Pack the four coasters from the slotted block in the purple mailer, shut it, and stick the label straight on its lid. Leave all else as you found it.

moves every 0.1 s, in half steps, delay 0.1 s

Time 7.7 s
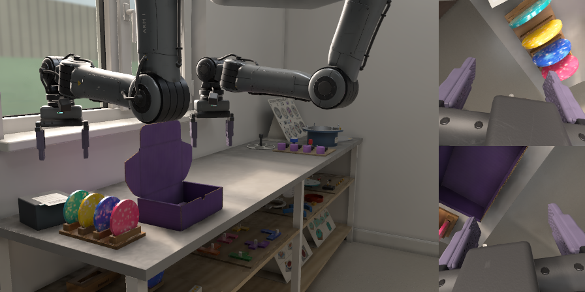C510 R493553556500600500595500531094e569509508 L403555511500600500595500531094e475512458

B523465582
B523465581
B522466579
B522467577
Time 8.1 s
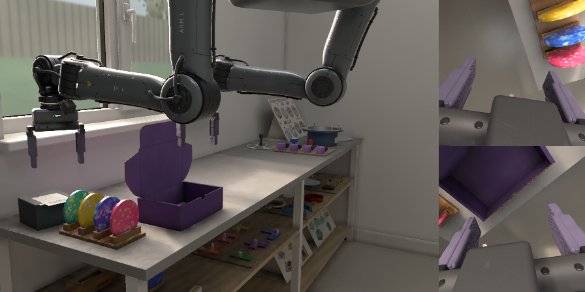C510 R482553559500600500583500556094e569509530 L408555490500600500583500556094e491512458

B521469574
B520470570
B518471566
B517473562
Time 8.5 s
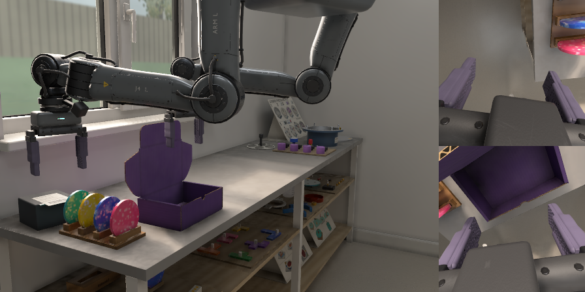C510 R473553558500600500569500572094e564509549 L416555475500600500569500572094e503512462

B516475558
B515477553
B513479547
B511482541
